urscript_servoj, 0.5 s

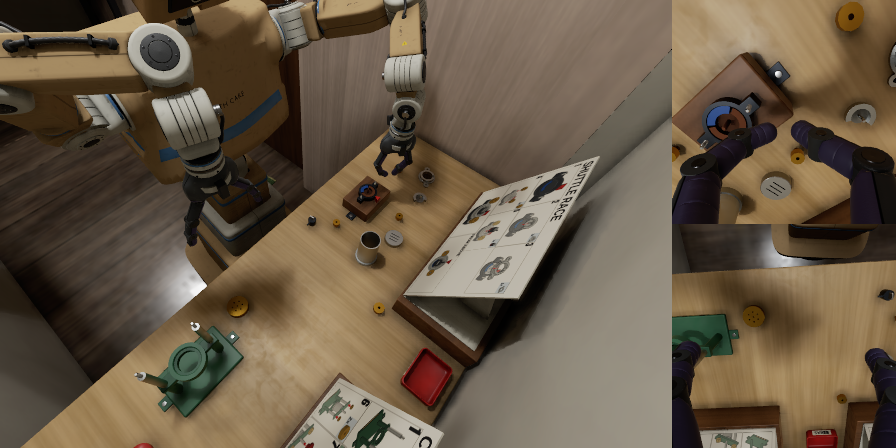R joints 146 15 -116 96 -76 50 75, 368 -175 285, 0 0 -100, 0 100 0, 126, tips 0 -74 146, 0 74 147. L joints 119 33 -119 97 -74 19 30, 424 289 109, 1 1 -100, 52 86 1, 10, tips 0 14 145, 0 -13 145. Torso joints 440. Base. Camera 744 -291 832, -35 40 -85, 69 72 6
servoj([2.5468, 0.2678, -2.0318, 1.6828, -1.3238, 0.8693, 1.3090]) # right
rq_move(0) # right
set_thumb([0.000, -0.074, 0.146]) # right
set_index([0.000, 0.074, 0.147]) # right
servoj([2.0719, 0.5771, -2.0787, 1.6908, -1.2850, 0.3377, 0.5227]) # left
rq_move(234) # left
set_thumb([0.000, 0.014, 0.145]) # left
set_index([0.000, -0.013, 0.145]) # left
set_torso([0.440])
set_base([0.000, 0.000, 0.0000])

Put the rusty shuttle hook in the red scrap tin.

servoj([2.5473, 0.2689, -2.0308, 1.6843, -1.3234, 0.8685, 1.3103]) # right
servoj([2.0286, 0.4670, -2.0009, 1.7769, -1.2618, 0.3116, 0.5926]) # left
rq_move(255) # left
set_thumb([0.000, 0.006, 0.141]) # left
set_index([0.000, -0.001, 0.140]) # left
set_base([0.000, 0.000, -0.0001])
